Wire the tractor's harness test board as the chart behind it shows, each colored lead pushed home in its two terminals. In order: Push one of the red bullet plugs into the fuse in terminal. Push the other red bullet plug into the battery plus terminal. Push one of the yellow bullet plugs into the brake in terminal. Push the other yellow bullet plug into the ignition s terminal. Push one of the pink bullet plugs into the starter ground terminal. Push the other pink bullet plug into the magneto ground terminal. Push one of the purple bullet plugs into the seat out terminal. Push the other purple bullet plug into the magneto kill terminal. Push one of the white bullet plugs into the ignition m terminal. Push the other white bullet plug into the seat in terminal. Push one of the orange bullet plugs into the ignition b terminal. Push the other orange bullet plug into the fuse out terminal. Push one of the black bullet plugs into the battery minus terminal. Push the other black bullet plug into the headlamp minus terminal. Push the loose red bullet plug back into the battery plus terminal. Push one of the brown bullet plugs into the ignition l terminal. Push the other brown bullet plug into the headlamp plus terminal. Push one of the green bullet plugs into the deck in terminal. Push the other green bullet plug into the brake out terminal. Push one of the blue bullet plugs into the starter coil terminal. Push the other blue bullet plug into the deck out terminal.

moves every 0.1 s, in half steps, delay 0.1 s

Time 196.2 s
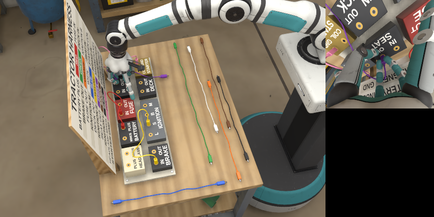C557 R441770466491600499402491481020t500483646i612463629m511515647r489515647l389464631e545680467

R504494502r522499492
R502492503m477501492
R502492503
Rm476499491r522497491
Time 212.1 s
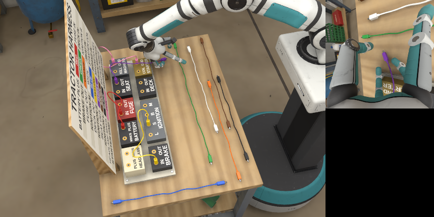C557 R485779508536581545434557451067t500462647i607466635m524532647r471536648l387463629e548673473

Rm499499499r507495499
R501498502
hold
Rt500501500i506498494r500499500
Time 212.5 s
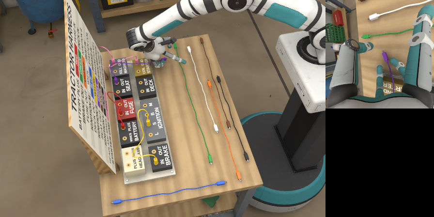C557 R485779508536581545434557451061t500462647i607466635m522531647r477531647l387463629e548673473

R501496502497500499500t500504500m497497500r502497500
R501494502493500497500t500505500m495494500r504495500
R501492502489500498500t500505500i505498495m497496500r506492500
R499492503489500498500t500505500m497496500r503496500
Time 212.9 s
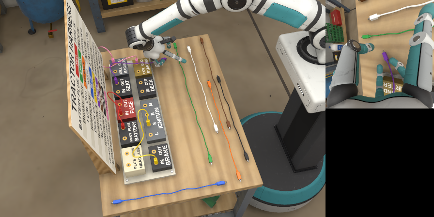C557 R485778508538583541435555448049t500467647i609465633m519526647r481526647l387463629e548673474

R501494504488500496500t500505500m497496500r503496500
R502498503488500496500t500505498i504499497m497496498r502497498l501500501
R502500503492500498500t500514494i501500499m492489495r508489495l505501504
Rt500501500i503499497m499499500r501499500l500500501
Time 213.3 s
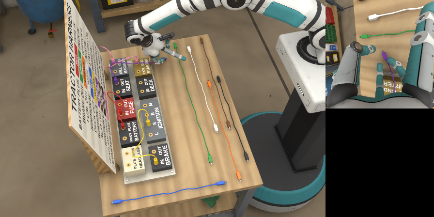C557 R485778509539585535436553444036t500474645i610464631m515521645r484522645l388464630e548674477

R503500501t500507498i500500499m497495498r504495498l502501502
Rt500494503i503499498m503504502r497504502l497499498
Rm503503502r498503502
Rm503504502
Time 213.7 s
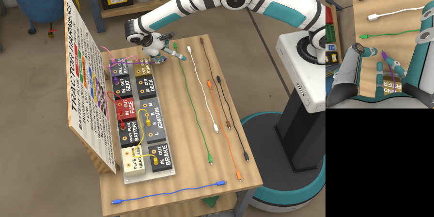C557 R485778509539585535436553444035t500475645i612464630m515521645r485521645l388463630e548674477

hold
R503502501502502499500
R504506502501508497500
R504514502501508497500
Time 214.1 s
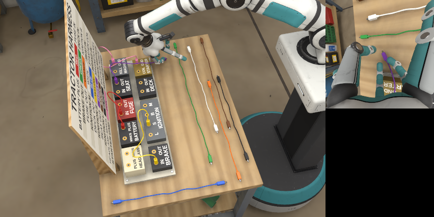C557 R485779509541584534435554446039t500473646i613464629m517523646r484522647l387463629e547676477

R502522503502506499500
R503526501
R503524501
R502520499
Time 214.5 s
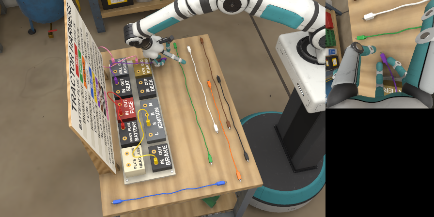C557 R485783509542584534433554448038t500473646i613464629m517523646r484519646l387463629e546679477

R502520499r499505500
R503520501r499507501
R504518499r499510501
Rr498512502
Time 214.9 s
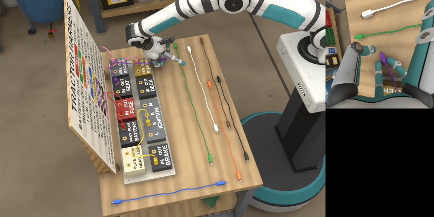C557 R485784509539586533432551448036t500473646i613464629m517523646r484515645l387463629e546678477

Rr498513502
Rr498514503
R503516501t500503500m498498500r503505502
R503518501t500504500m497497500r504502502
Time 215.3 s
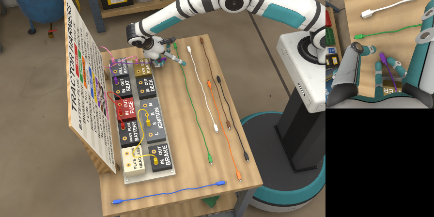C557 R485784509539586533431551448036t500473646i613464629m516523646r483516645l387463629e547678478

R503520501m497497500r504501501
R506522498t500504500m497496500r504501501
Rt500504500m498496500r504503501
Rt500504500m498496500
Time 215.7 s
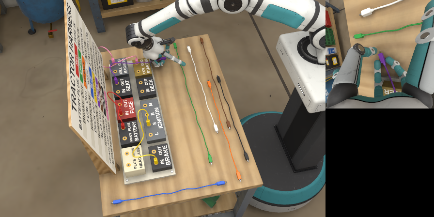C557 R485787510540586533432552449025t500478646i613464629m513519647r485509645l387463629e546680478

Rt500503499i499500501m498497499r505504500l501500501
Rt500508496i496501504m495493496r508500498l503501503
Rt500513492i494502505m492490493r512495494l506502505
Rt500510494i494502505m493492494r510497496l507503506
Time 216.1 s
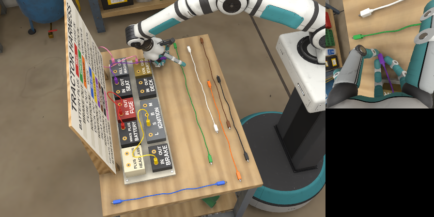C557 R485787509541585532432553449013t500487643i610464632m512514645r489504642l390464631e546681478

Rt500504498i494502505m494494496r507500498l506502505
Rt500497502i494502505m496497498r504506502l506502505
Ri494502505l506502505
Ri494502504l506502504
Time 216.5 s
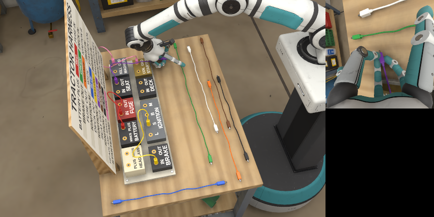C557 R485787509542584533433554448010t500488642i603467638m512513645r491502642l397466638e545681478

Rt500499502i494502504m496498499
Rt500493504i509497493m499503502r497515505l492497493
Rt500493504m499503502r496518506
Rr494518506l488496491
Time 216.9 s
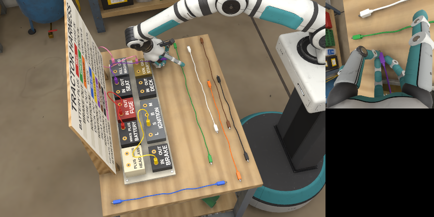C557 R486787509542584533433554448018t500483645i606465635m512515646r489507644l395466635e545681478

Ri506498495m498502501r496517505l492498494
Ri504499496m499500500r501507502
R493498497t500504498i502499498m497497498r505501499l500501500
R493492497t500510495i499500501m494493495r508495496l503501503
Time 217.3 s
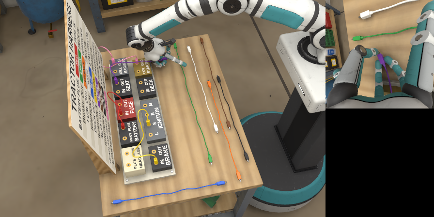C557 R486787509542584533433553448021t500481646i610464632m512515647r488511646l388464631e546681478

R494482499t500515492i496501503m491489493r510492494l505501504
R496474498i494502505m490490493l506501505
R502468499t500506497i493502505m491492494r508497496l507502505
R504466499t500498502i494502505m493497497r506501499l506502505
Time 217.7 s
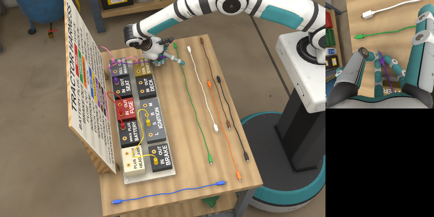C557 R485782509543584534434554448007t500493640i604466637m512511645r490505643l397466637e546679477

R506468501t500496503i494502504m494498498r506502500l506502504
R503472501i494502504r505503500l506502504
R503478501t500496502m495499499r505504500l503501502
R503486501t500496502i496501502m496500499r503504501l503501502
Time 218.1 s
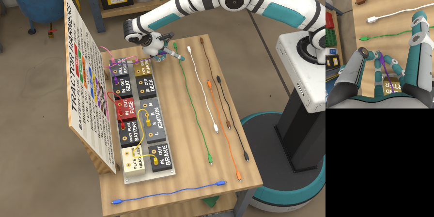C557 R485777509543584534434554448011t500489643i598468641m513512646r489506644l402468641e548675477

R503492501t500493504i513496490m498502501r499507503l487496490
Ri516495488m497502501r499508503l486496489
Ri512496491r500508502
Ri506498494m496500499r502507501l493498494
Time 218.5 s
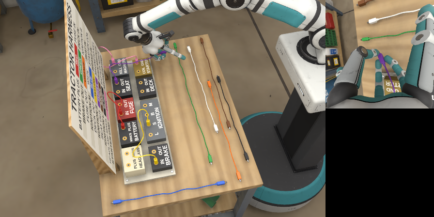C557 R485776509543584534434554448022t500482647i611464631m512516648r487513647l390464632e548675477

Rr504505501l497499497
Ri504499496m496499498r504503500
Ri502499498m495498498r505501499
R503498501499500503500
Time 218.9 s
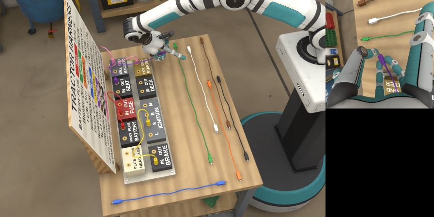C557 R485776509543584534434554448024t500482647i610464632m512516648r487517648l387464629e548675477

R496484498496502508500i503499498r506499498
R487464492489506512500i504499496m494497497r506499498
R472448483485510520500i503499497r507499498
R456442474482514524500r507498498
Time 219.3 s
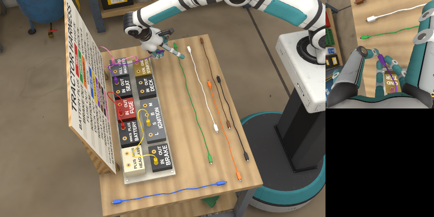C557 R480768506534591524425541448023t500482647i612463629m512515647r487516648l387464629e550669478

R447442468482514527500m494497497
R442446464481514530500m493497497r507498497
R441448463481514530500r508498497
R441450463483512528500m492497497
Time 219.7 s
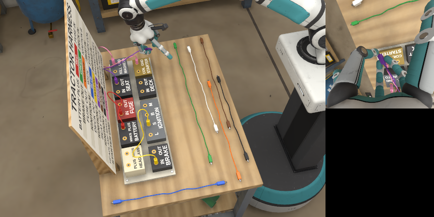C557 R466757497515598508414517453021t500482647i613463629m512515647r488515647l387464629e553665478

R441452463484512530500
R440456461484514530500m491497497r508498498
R437458460485514532500
R434464460485514532500
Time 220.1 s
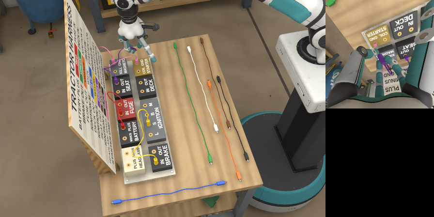C557 R453749489496600498408495460021t500482647i613463629m512514647r488514647l387464629e555662477

R437484463487512531500m491498497r509499497
R440510468488512532500m490498497
R454544478489514534500m490498496
R473572489489514534500r509500497
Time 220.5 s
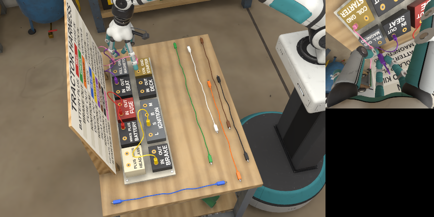C557 R439751482472596491409470471020t500482647i613463629m512515647r489513647l387464629e554662476

R489578498491514533500m489497496
R498568501491512533500m489497496
R503548501493510529500m489497495r510501497
R506530501497508521500
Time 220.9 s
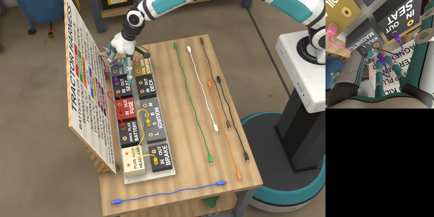C557 R436765481450586488416448482020t500482647i613463629m512515647r489513646l387464629e556660477

R506516501498506511500m488496495
hold
Rr510502497
Rm488496495
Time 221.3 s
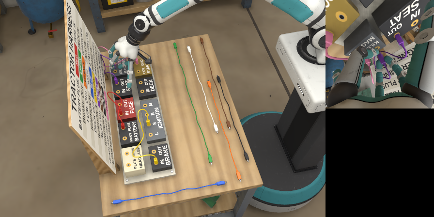C557 R437767482445583489419444485020t500482647i613463629m512515647r489513646l387464629e556659477

Rm487496495r511502498
hold
Rm487496494
R497504499r512501497
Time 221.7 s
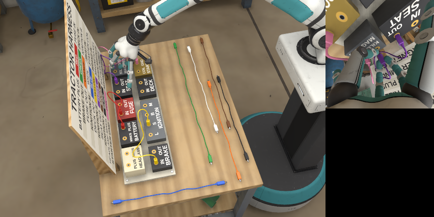C557 R437767482445583489418444484021t500482647i613463629m511515647r488514647l387464629e556659477

R492514498
R491516497
R496512498r513501497
R500508500r513501496
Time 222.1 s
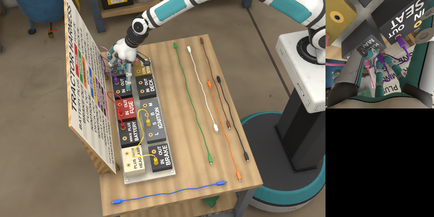C557 R435770481445583489418444484021t500482647i613463629m511515647r488514647l387464629e554662477

R503506501m487495494r514501496
R506506501
R508506502m486494493
R510504500502500492500
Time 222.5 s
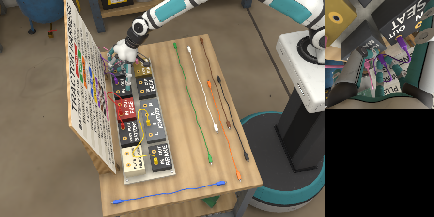C557 R435771481445583489419444484022t500482647i613463629m512516647r489515647l387464629e554662477

R509500499504498478500r513499496
R506500501506500469500m485493493
R506500501506500467500m485493492r514499495
R506500501507500464500r514498495
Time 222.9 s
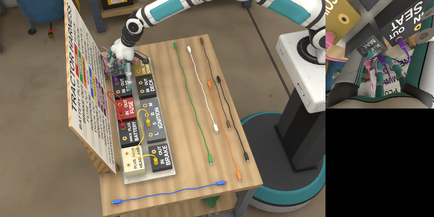C557 R436770481461592492410460482022t500482647i613463629m511515647r489516647l387464629e551667476

R507500503507500464500
R507500503506500467500m485493493r514497495
R506498501506500469500
R506496501506500474500m485495493r515496494
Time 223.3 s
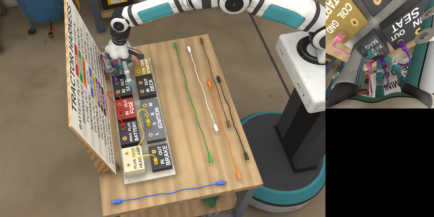C557 R437769482484599497403484481021t500482647i613463629m511513646r488517648l387464629e545681475

R506500501503500483500
Rm485496494
Rm485497494r515494493
R507500500
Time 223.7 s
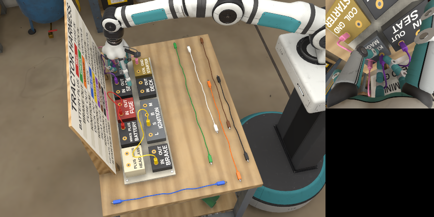C557 R437769482491600498402491480020t500482647i613463629m510512646r488517648l387464629e543688475

Rm485498494r516494492
Rr516493492
Rm485499495
R504502499r516492492
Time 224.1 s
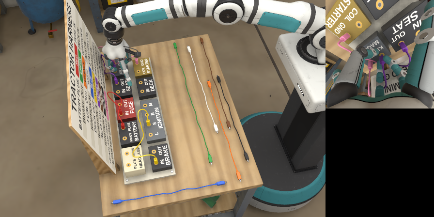C557 R437769482491600498402491480020t500482647i613463629m510512646r488516648l387464629e543688475

R504504499m485500495
hold
R506504501r517491491
R506506501m485500495
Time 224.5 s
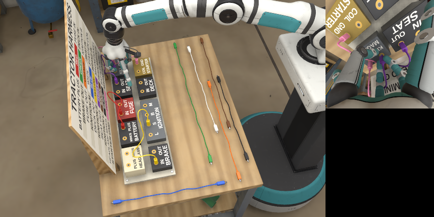C557 R437769482491600498402491480020t500482647i613463629m510512646r488516647l387464629e543688474

Rm485501495
R506506501
Rr518491490
R504506502m485502495
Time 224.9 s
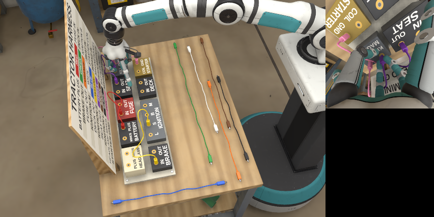C557 R437769482491600498402491480020t500482647i613463629m511513646r489516647l387464629e543688475

R504508502m484502495r518491490
R506508501r518491490
hold
hold
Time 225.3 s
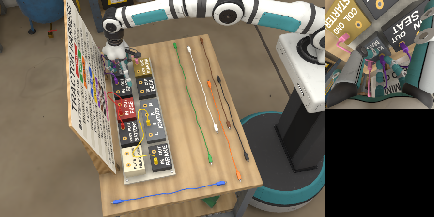C557 R437770482491600498402491480020t500482647i613463629m511514646r489514646l387464629e543688475

R506506501
R506508501m483502496r518491491
hold
Rm482502496
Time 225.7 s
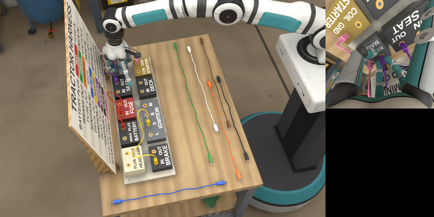C557 R437770482491600498402491480020t500482647i613463629m512514647r489513646l387464629e543688475

hold
Rm482501495r518493491
Rr518494491
hold
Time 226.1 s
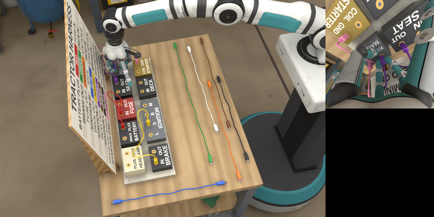C557 R437770482491600498402491480020t500482647i613463629m511515647r489512646l387464629e543688475

Rm482500494r518495491
R506510501
R506512501m482499494r519496491
R506514501
R506516501m482499494r519497491
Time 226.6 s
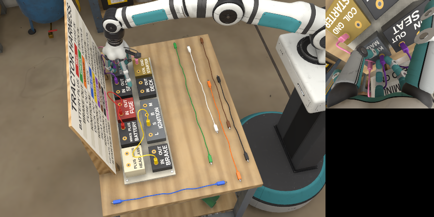C557 R437770482491600498402490480019t500482647i613463629m511515647r489511646l387464629e543688475

R506516501r519498492
R506516501m481499494r519499492
R507516503r519500493
R508516502r519501493
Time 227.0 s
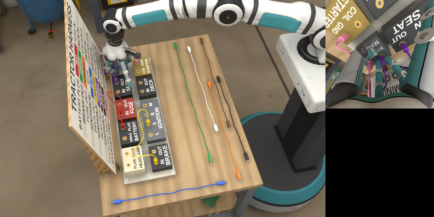C557 R437771482490600498402490480019t500482647i613463629m511515647r489511645l387464629e543689475

R508516502
Rr519502494
hold
Rm481498494r520503495
R507516500m481497493r520504495
hold
Rr520505496
hold
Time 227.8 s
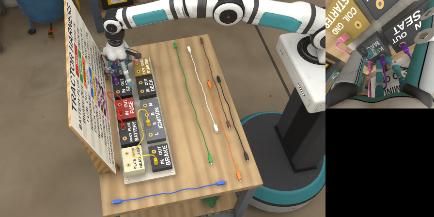C557 R437771482490600498402490480019t500482647i613463629m511516647r489511645l387464629e543688475

R508516502t500498500m482498493r519508496
R514514503t500494500m484501493r516512496
R518512505t500491499m487505493r513516496
R517510503t500489500m490507494r510519497
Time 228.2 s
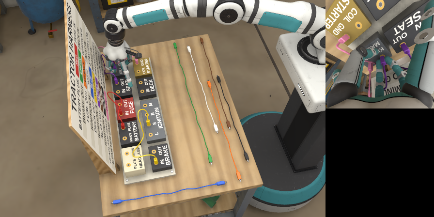C557 R438771482490600498402490480026t500479647i613463629m511520647r489516646l387464629e544686475

R514506503t500489500m494508495r507520497
R511506502t500489500m496510495r503521497
R509506503t500492500m499507497r503520498
R509502503m500505498r502515499
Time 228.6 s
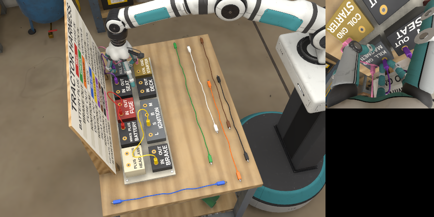C557 R441772483491600498402491481054t500465647i613463629m512532643r488534643l387464629e544683475

R509500503m501503500r500509500
R509500503m502502501r499503501
R511500502m503501502r497498502
R510498500m506498503r493490503
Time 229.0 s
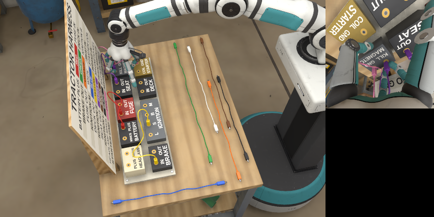C557 R442773483492600498402492480066t500462647i613463629m514535643r488546644l387464629e545681475

R508498502m507496503r493488502
R507498503m506496502r494489501
R506500501r495492501
hold
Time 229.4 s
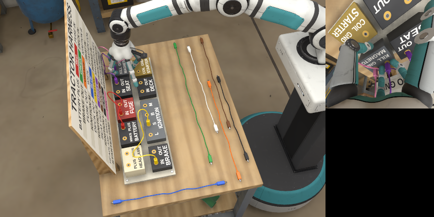C557 R443773483492600498402491480061t500462647i613463629m522532646r480533646l387464629e546679475

hold
R506494501
R507486503
R506474501
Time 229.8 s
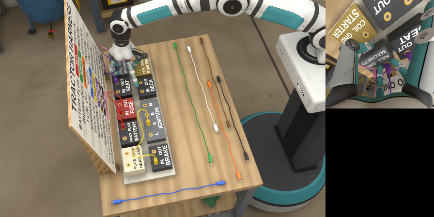C557 R444772483492600498402492480060t500462647i613463629m522531646r478531647l387464629e546678475

R504470499
R503480501
R503494501
hold
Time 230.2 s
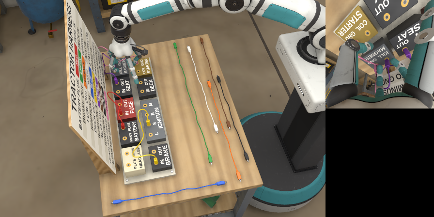C557 R444768483492600498402492480060t500462647i613463629m522531646r478531647l387464629e547676475

hold
R497494499t500503500m499498501r502497500
R492488498t500505500m498496501r503495500
R489486498t500505500m498496500r504495500
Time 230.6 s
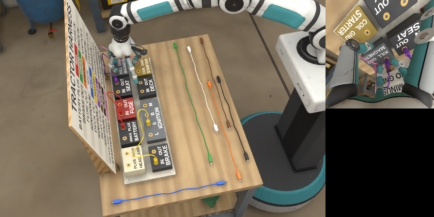C557 R443767483492600498402491480056t500465647i613463629m522530647r479529647l387464629e546677475

R489488498t500505500m497495500r504495500
R489488498t500505500m496495500r504495500
R491490497t500505500r504495500
R489492498t500505500m496495500r504495500
